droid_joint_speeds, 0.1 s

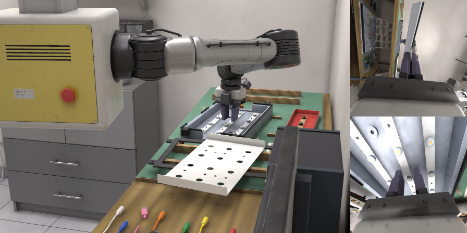R joints 89 67 -109 100 86 -70 56, 487 -424 55, 0 0 -100, -38 -92 0, 25. L joints 30 44 -30 75 143 -65 -3, 573 290 97, 27 -96 2, 0 2 100, 2. Torso joints 335. Base. Camera -1137 -469 586, 94 14 -31, 14 -99 -2

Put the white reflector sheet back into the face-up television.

[0.46, 0.23, -0.47, 0.37, 0.02, 0.04, 0.86, 0.83, 0.02, 0.01, 0.00, 0.03, 0.00, 0.02, 0.03, 1.00, -0.015, 0.000, 0.000, 0.00]
